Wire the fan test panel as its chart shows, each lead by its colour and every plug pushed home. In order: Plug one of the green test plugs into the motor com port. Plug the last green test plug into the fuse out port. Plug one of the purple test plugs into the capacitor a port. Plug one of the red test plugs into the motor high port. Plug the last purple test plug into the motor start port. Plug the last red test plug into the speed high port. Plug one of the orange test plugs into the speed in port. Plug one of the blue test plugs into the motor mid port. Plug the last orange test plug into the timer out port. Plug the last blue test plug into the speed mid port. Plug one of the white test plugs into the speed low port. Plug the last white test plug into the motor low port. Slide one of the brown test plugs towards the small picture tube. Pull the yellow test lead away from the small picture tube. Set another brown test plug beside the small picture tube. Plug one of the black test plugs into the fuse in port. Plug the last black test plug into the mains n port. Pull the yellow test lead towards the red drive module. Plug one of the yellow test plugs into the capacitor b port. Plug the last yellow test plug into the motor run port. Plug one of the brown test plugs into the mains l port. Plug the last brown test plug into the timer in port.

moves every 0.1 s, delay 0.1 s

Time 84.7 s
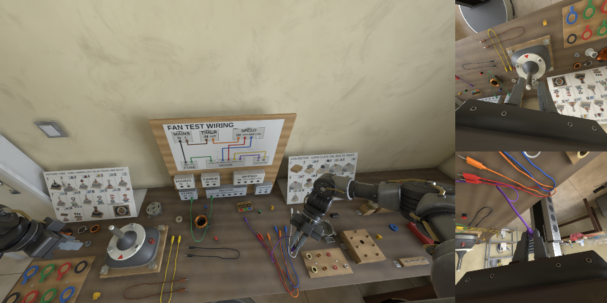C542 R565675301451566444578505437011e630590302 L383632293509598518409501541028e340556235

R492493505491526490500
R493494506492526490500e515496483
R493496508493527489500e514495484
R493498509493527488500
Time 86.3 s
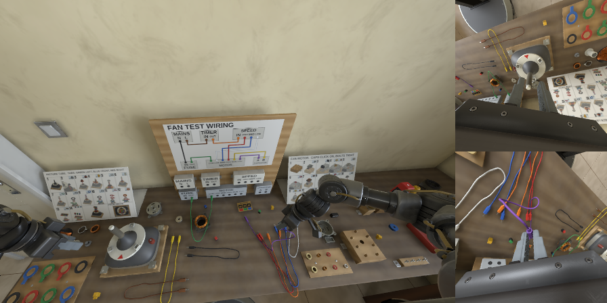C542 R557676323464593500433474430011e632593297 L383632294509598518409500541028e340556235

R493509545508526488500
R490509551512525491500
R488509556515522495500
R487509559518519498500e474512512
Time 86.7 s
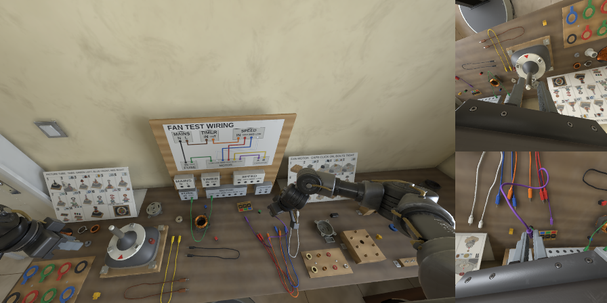C542 R554680343488597520407496464011e619597308 L383632293509598518409500541028e340556235

R487510558520515501500e482513505
R489513556520512503500e487515499
R496517545517508504500e493515494
R503519534514505504500e498512493
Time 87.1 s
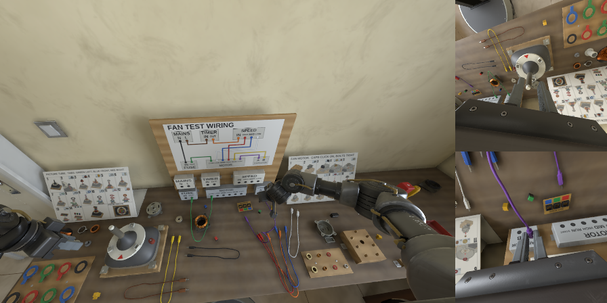C542 R549684366496589546401502486011e609602311 L383632293509598518409501541028e340556235

R507517519510502503500
R508514507
R507509501
hold
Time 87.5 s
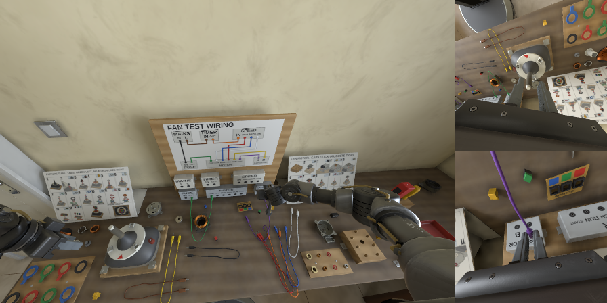C542 R550690376495582558400500492011e609606309 L383632293509598518409501541028e340555235

R501502500
hold
hold
hold
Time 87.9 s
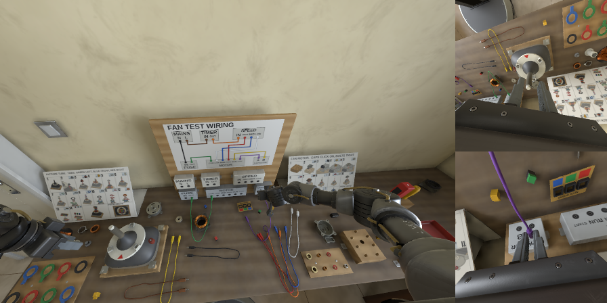C542 R552692376495581558400500491011e609607308 L383632293509598518409501541028e340556235

R500503500501500500500
R500508500
R500515500
R500519501
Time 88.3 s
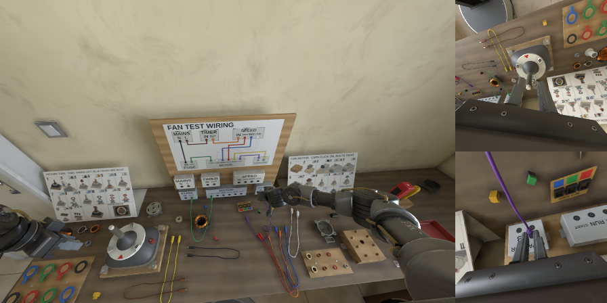C542 R551694376495581559400500491011e608608308 L383632294509598518409501541028e340556235

R500520502
R499517503
R499512503
R499506503
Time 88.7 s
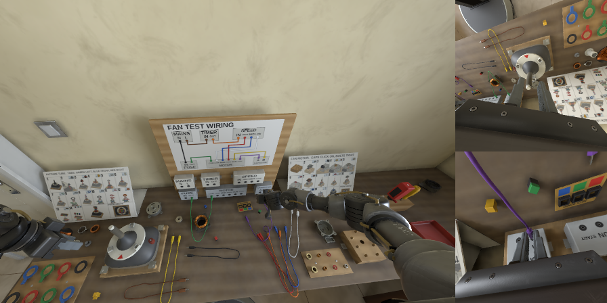C542 R551702377495581559400500491011e605611307 L383632293509598518409501541028e340556235

R499502505
R500500508
R500500511
R499500513e491497507
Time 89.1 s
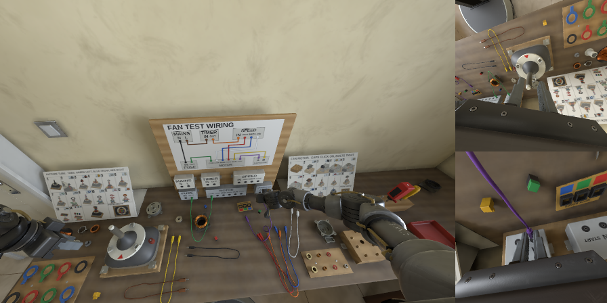C542 R551703379495581559400500491011e602612308 L383632294509598518409501541028e340556235

R499500516e488496509
R498499521
R499499520
hold
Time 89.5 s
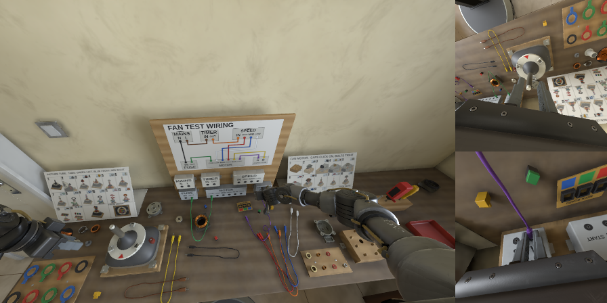C542 R551704384495582556400500490010e599611312 L383632294509598518409500541028e340556237

hold
R499499517
L500501503
hold
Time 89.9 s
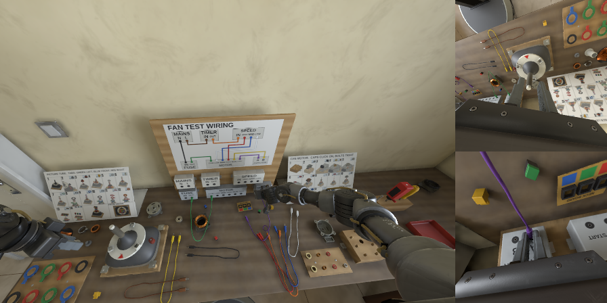C542 R551703384495582557400500491010e598611312 L383632294509598518409500541028e340556236

R500499510 L500501503
R500499504
R500499500
R500500498
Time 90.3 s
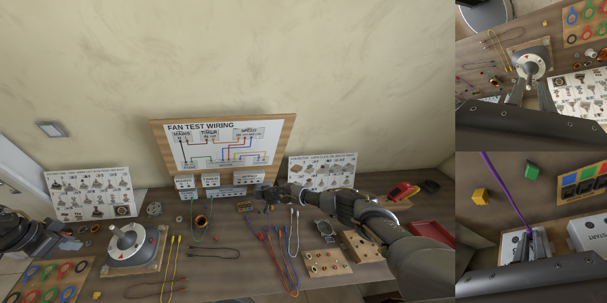C542 R551703383495582557400500491010e599611311 L383632293509598518409501541028e340556235

R500500497502500500519
hold
hold
L500500500
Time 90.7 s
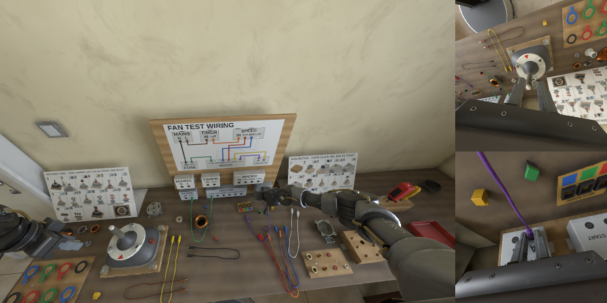C542 R551703382495581559400500491022e600612310 L383632293509598518409501541028e340556235

hold
R500500500
hold
hold
R501494493
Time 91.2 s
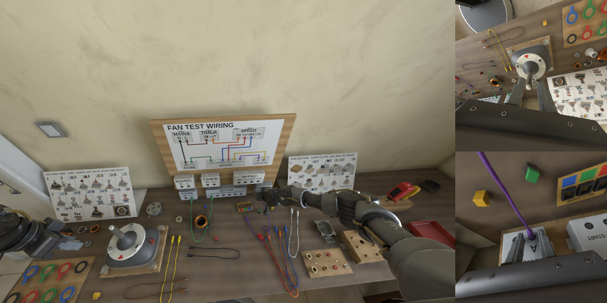C542 R551703382495581559400500491029e600612310 L383632293509598518409501541028e340556235

R501487485500500500472
R502480471500498500500
R500478460499496500500e531489490
R497486449498491500500e530491487
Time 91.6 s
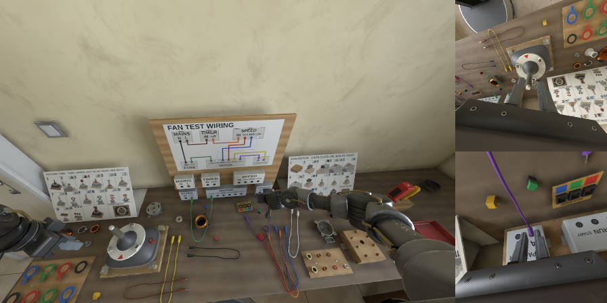C542 R551698374494581559401500489007e606610307 L383632293509598518409501541028e340556235

R492497442498487500500e525495485
R489507438498483500500e521500482
R488510438499482500500e517503483
R488508440500483500500e515504483
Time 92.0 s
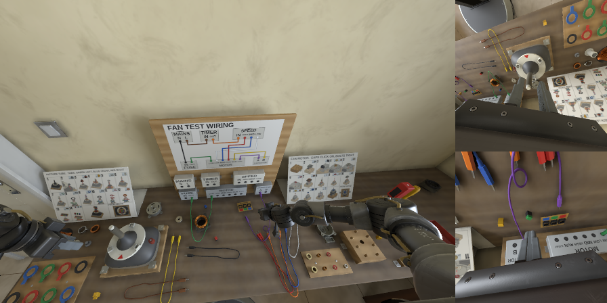C542 R548697351483582554404500471000e617608302 L383632294509598518409501541028e340556235

R489506442500484500500
R491507452500486500500
R493509462500488501500
R495511476501493501500
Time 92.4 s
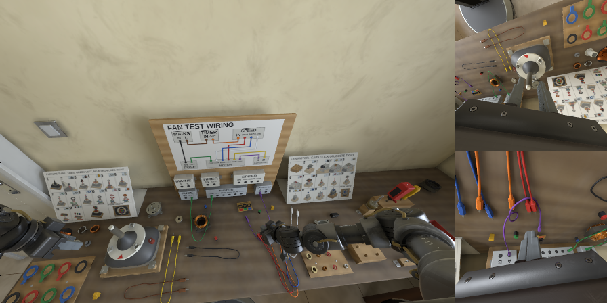C542 R543699329472582550413500451000e622610295 L383632294509598518409501541028e340556235

R498511487501496500500
R499509494500498500500
R500505499
hold
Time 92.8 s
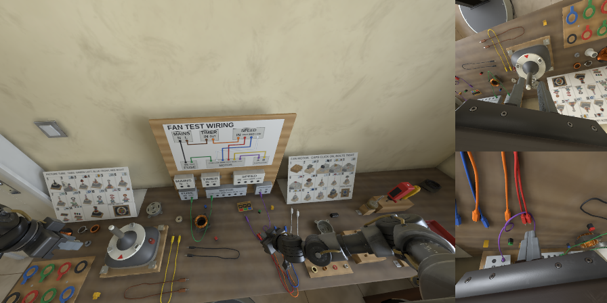C542 R542703324469582548416500446000e622613291 L383632294509598518409501541028e340556235

hold
hold
R498502504
R495506509500501500500e491502507
R491509514500502500500e486504510
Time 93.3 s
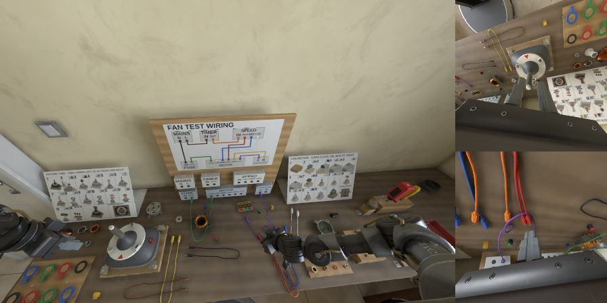C542 R542704324469582548416500446000e621613291 L383632294509598518409501541028e340556235

R489512518
R489513520500502500500
R489513519
R492510514500501500500
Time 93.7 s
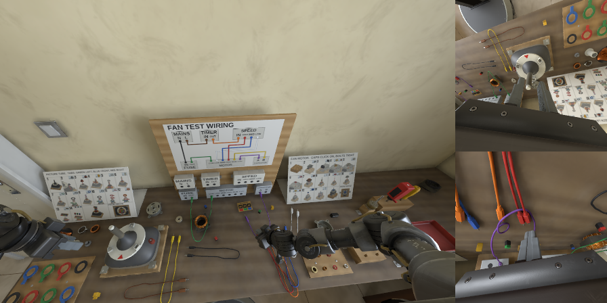C542 R538709331470582549414500448000e615616295 L383632293509598518409501541028e340556235

R495506510500501500500
R497503504
R499502501500500500517
hold
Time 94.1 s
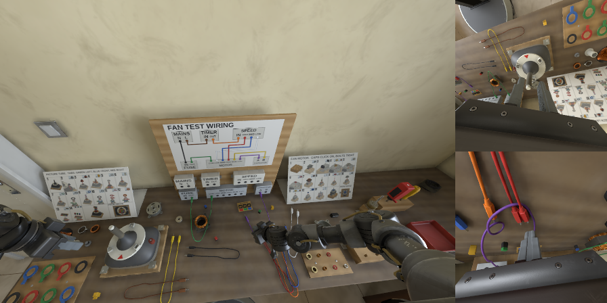C542 R536712336471582550414500449000e611618297 L383632293509598518409501541028e340556235

hold
hold
R500501500
R500506500
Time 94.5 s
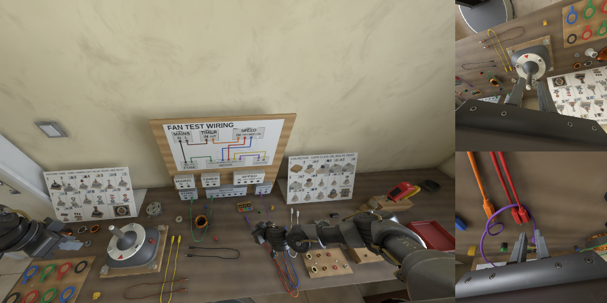C542 R536712336471582550414500449017e611618297 L383632294509598518409501541028e340556235

R500510499
R501509498
R502505497
R506502490
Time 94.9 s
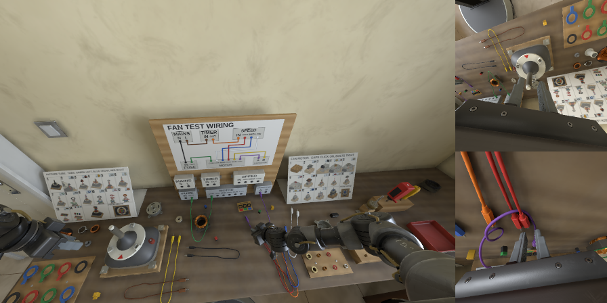C542 R536715335471582550414500449017e610619296 L383632294509598518409501541028e340556235

R510501483e509499495
R512501479e510498493
R512502481
R509502486
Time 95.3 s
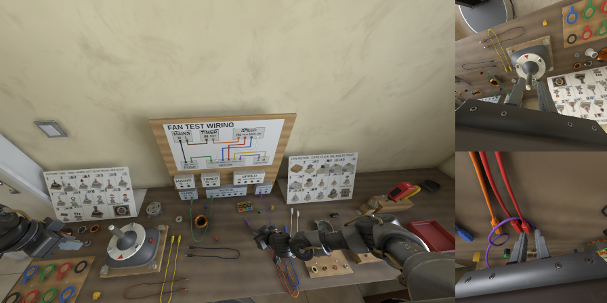C542 R538715331471582550414500449017e613619294 L383632294509598518409501541028e340555235

R506502491
R503502494499500499500
R502502497
hold
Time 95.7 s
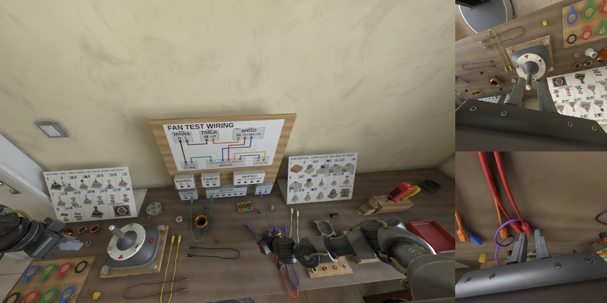C542 R541715327471581550414500449017e615619292 L383632294509598518409501541028e340556235

R501502498500500500483
hold
hold
R503502500
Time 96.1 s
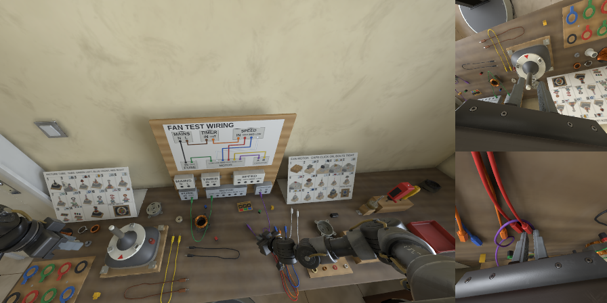C542 R541715326470581550414500449005e615619291 L383632294509598518409501541028e340556235

R502502500499500499500
hold
hold
R502502500500500499526
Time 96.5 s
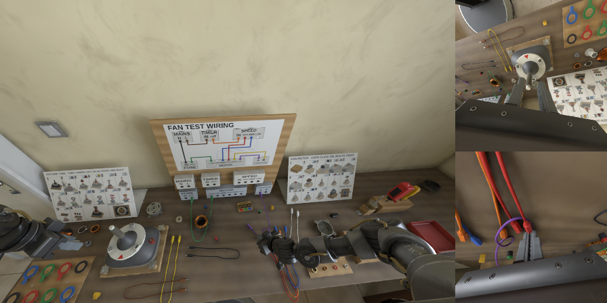C542 R541715326471582549414500449002e615619292 L383632294509598518409501541028e340556235

hold
hold
hold
R500502499
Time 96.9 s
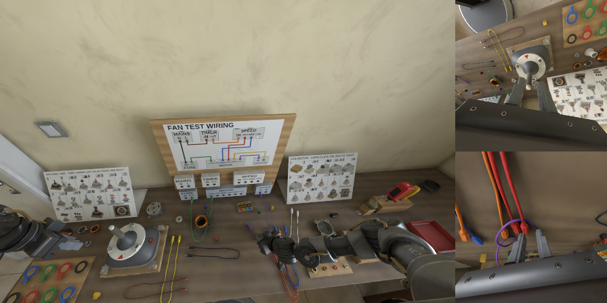C542 R541715326471582550414500449028e615619292 L383632294509598518409501541028e340556235

hold
R500501499
R501495497
R502488496
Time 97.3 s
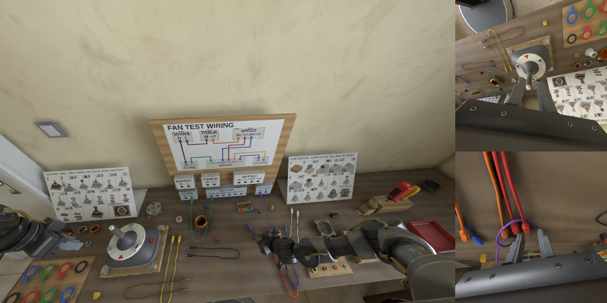C542 R541715326471582550414500449028e615619292 L383632294509598518409501541028e340556235

R503480496
R503477495
R503479496
R501485497e507492503
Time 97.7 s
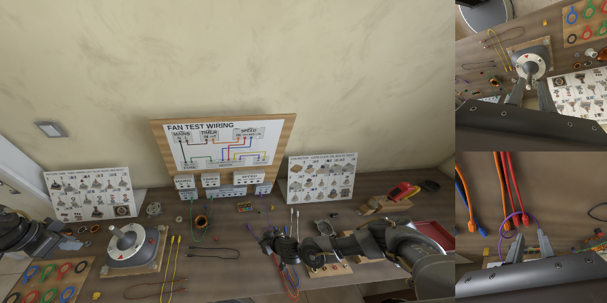C542 R542709324471582549414500449028e619616291 L383632294509598518409501541028e340556235

R500491499
R500496500
R501499500
hold
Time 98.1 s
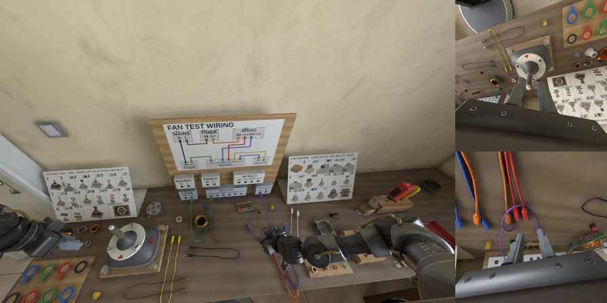C542 R543704324471582549414500449028e621613292 L383632294509598518409501541028e340556235

hold
hold
hold
R502505498500502500490
R504510496500504500500
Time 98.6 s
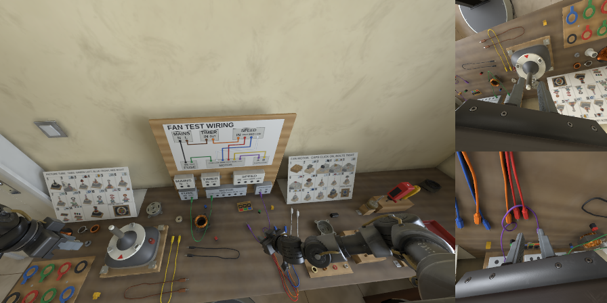C542 R543704324471582549414500449028e621613292 L383632294509598518409501541028e340556235

R506518494500506501500
R506522494501506501500
R504522495500504500500
R502517497
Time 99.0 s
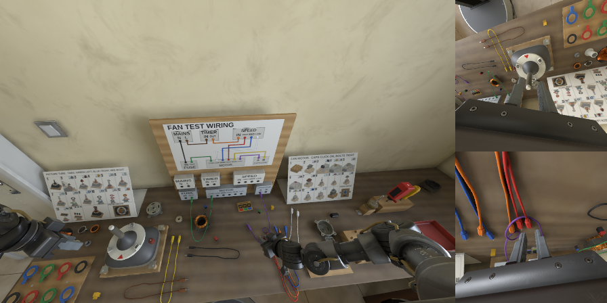C542 R545710322474582552410500455018e619618288 L383632294509598518409501541028e340556235

R501510500
R500508499500500500482
hold
hold
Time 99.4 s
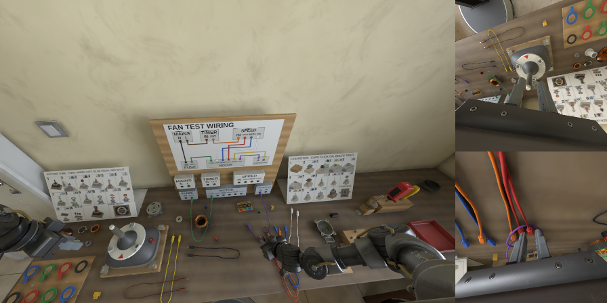C542 R546714322475581553410501457018e618620288 L383632294509598518409500541028e340556236

hold
hold
hold
R499508498498499500528
hold
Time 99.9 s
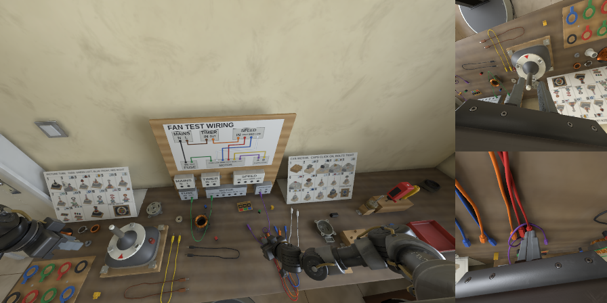C542 R546713322476581554409501458000e618620287 L383632294509598518409500541028e340556236

hold
hold
hold
R501501501
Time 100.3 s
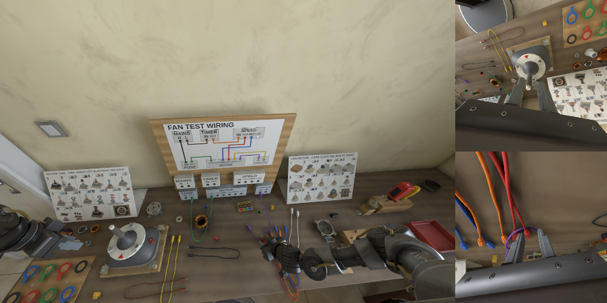C542 R545715321475582552410500457028e618621287 L383632294509598518409501541028e340556235

R501496499
R501489497e504494503
R502482496e508491503
R502478495e511489501
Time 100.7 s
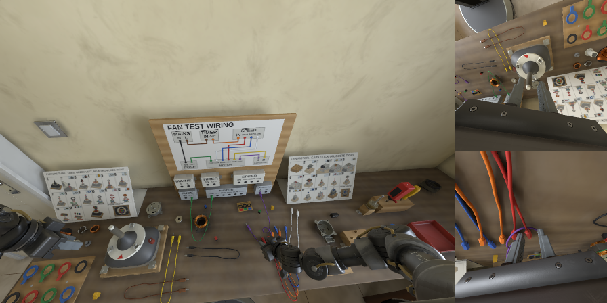C542 R546714321475582552410500457028e618620287 L383632294509598518409501541028e340556235

R503478495e511490499
R502482496e509492499
R501489497e505495500
R500494499
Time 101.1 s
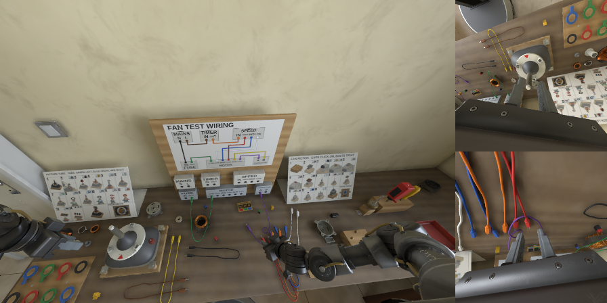C542 R547705319475582552410500457028e622616287 L383632293509598518409501541028e340556235

hold
R500499500
hold
hold
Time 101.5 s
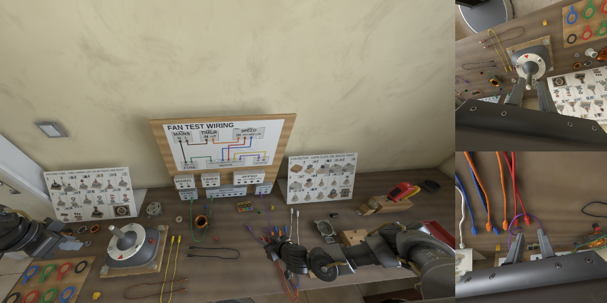C542 R547704318475582552410500457028e623615287 L383632293509598518409501541028e340556235

hold
R500504502500501500489
R500509504500502500500
R500515506500503500500
R500518507500503500500
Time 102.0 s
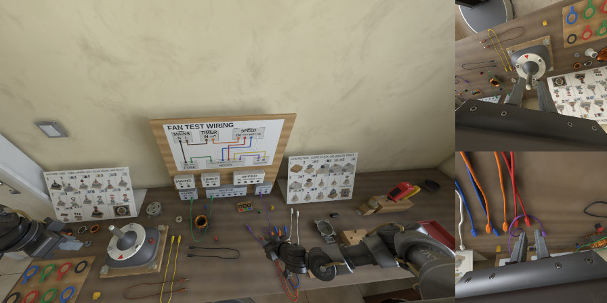C542 R547706319476582552409500458017e622616287 L383632294509598518409501541028e340556235

R500515506500503500500
R500511505
R501511502
R500513500
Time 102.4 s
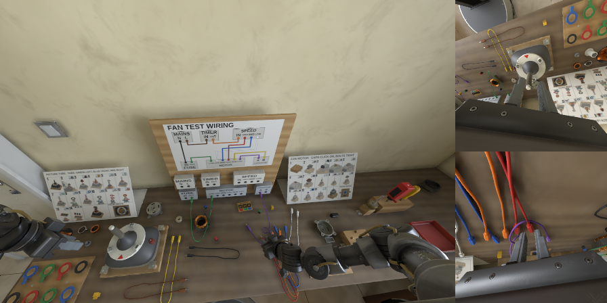C542 R547712322478582553408500461017e619619287 L383632294509598518409501541028e340556235

R499511500
hold
R500501501
R500501501
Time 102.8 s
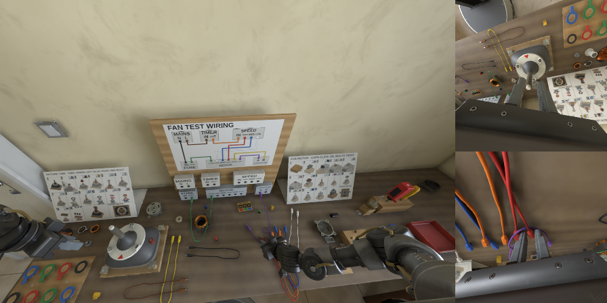C542 R547715322478582553408500461017e617621286 L383632294509598518409501541028e340556235

R500501502
hold
hold
R500502502
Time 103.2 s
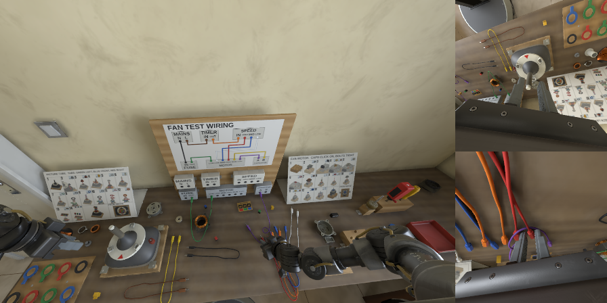C542 R546715322478582553408500461017e617621287 L383632294509598518409500541028e340556235

R500502502500501500483
hold
hold
hold
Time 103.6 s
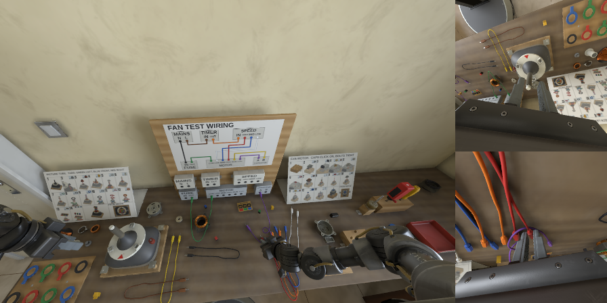C542 R546715322478582553408500462011e617621287 L383632294509598518409501541028e340556235

hold
hold
hold
R500494502499501499500e502495506
